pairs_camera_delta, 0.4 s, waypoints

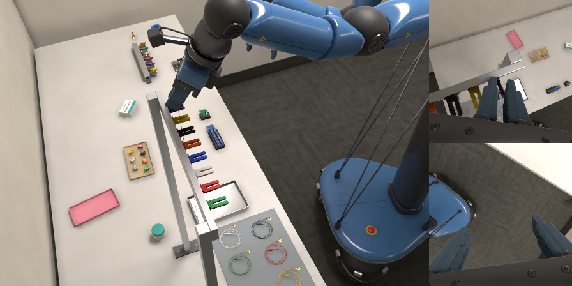R 179 -350 1587, 2 67 74, -85 -38 37, 94. L -78 -86 828, -44 53 73, 18 -74 65, 15. Base. Camera 1224, -6 -66 -75

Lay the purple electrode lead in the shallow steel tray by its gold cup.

R: position x=+0 y=+0 z=+0 | L: position x=-1 y=+0 z=+0 rotation rx=+0.0 ry=-0.1 rz=+0.1 grip=-15 | base forward=+0 left=+0 turn_left=+0.0
